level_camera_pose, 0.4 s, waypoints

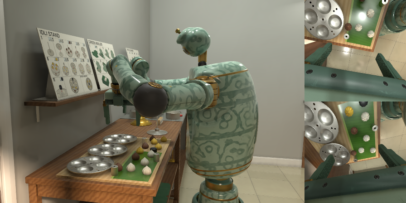R -69 210 1193, -4 99 -16, 98 1 -20, 110. L -111 213 980, 4 99 17, 98 0 -21, 110. Base. Camera 448, 0 14 99, 100 -1 0
R483553548496599484598501480110 L472553495504599517598500479110 B500500500

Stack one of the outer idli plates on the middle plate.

R454579544486598486597511480110 L443580495494598519597510480110
